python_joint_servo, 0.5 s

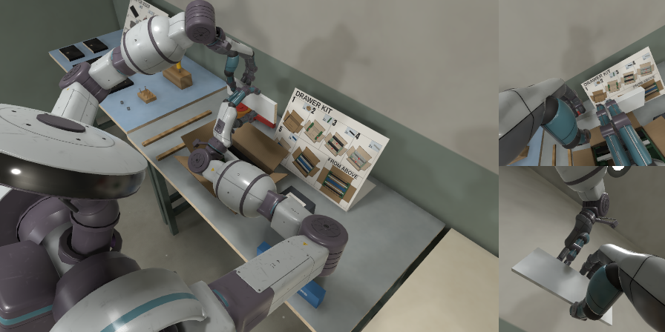R joints 95 3 -95 100 -58 -97 86, 700 270 363, 100 1 1, -1 2 100, 68, tips 21 13 153, 30 101 155, 6 101 154. L joints 103 63 -51 112 69 -93 47, 703 334 404, -2 -4 -100, -100 -8 2, 38, tips 21 -30 153, 30 -88 154, 6 -88 154. Torso joints 463. Base. Camera 92 -436 1009, 45 54 -71, 76 -65 0
right.servo_j([1.650, 0.046, -1.663, 1.746, -1.021, -1.696, 1.506])
right.gripper.move(0.068)
right.move_thumb(0.021, 0.013, 0.153)
right.move_index(0.030, 0.101, 0.155)
right.move_middle(0.006, 0.101, 0.154)
left.servo_j([1.794, 1.096, -0.895, 1.958, 1.203, -1.622, 0.823])
left.gripper.move(0.038)
left.move_thumb(0.021, -0.030, 0.153)
left.move_index(0.030, -0.088, 0.154)
left.move_middle(0.006, -0.088, 0.154)
torso.move(0.463)
base.move(0.000, 0.000, 0.000)

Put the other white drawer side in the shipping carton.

right.servo_j([1.650, 0.045, -1.663, 1.745, -1.022, -1.697, 1.506])
right.gripper.move(0.053)
right.move_thumb(0.024, 0.046, 0.148)
right.move_index(0.030, 0.081, 0.152)
right.move_middle(0.006, 0.090, 0.152)
left.servo_j([1.785, 1.100, -0.897, 1.963, 1.198, -1.617, 0.828])
left.gripper.move(0.027)
left.move_thumb(0.021, -0.036, 0.153)
left.move_index(0.030, -0.083, 0.154)
left.move_middle(0.006, -0.085, 0.154)
